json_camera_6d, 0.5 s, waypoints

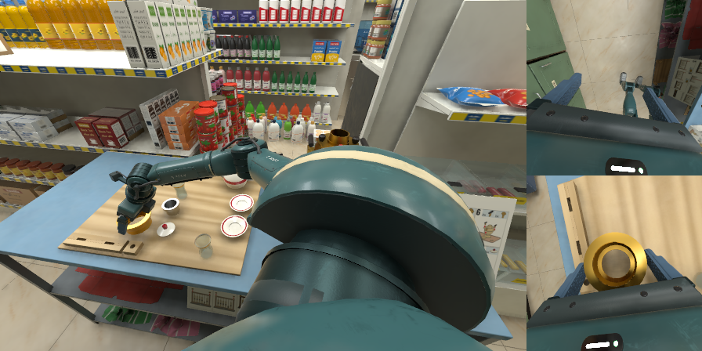R -423 136 654, -50 63 60, 16 -61 78, 101. L -545 334 -22, 0 79 62, 45 -55 70, 110. Base. Head -63 38. Camera 1383, 0 -79 -62
{"right": {"position": [-0.423, 0.136, 0.654], "rotation": [-0.854, -0.481, -0.200, 0.160, -0.608, 0.777], "gripper": 0.101}, "left": {"position": [-0.545, 0.334, -0.022], "rotation": [-0.891, -0.280, 0.358, 0.455, -0.548, 0.702], "gripper": 0.110}, "base": [0.000, 0.000, 0.000], "head": [-1.098, 0.663]}

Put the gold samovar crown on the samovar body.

{"right": {"position": [-0.343, 0.047, 0.622], "rotation": [-0.842, -0.519, -0.147, 0.238, -0.603, 0.761], "gripper": 0.094}, "left": {"position": [-0.545, 0.333, -0.023], "rotation": [-0.891, -0.279, 0.359, 0.455, -0.548, 0.702], "gripper": 0.110}, "base": [0.000, 0.000, 0.000], "head": [-1.096, 0.663]}
